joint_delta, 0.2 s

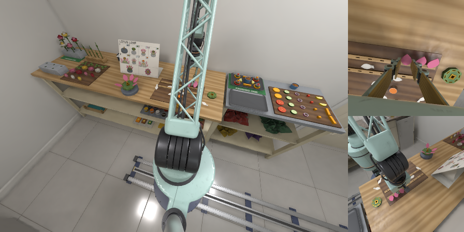R joints 82 46 103 2 37 6, 133 -733 61, 0 11 -99, -100 -1 0, 37. Torso joints 165. Base. Camera 3 141 745, 18 -55 -81, -95 -31 0

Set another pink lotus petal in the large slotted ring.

R496484499498515505463 B500500500
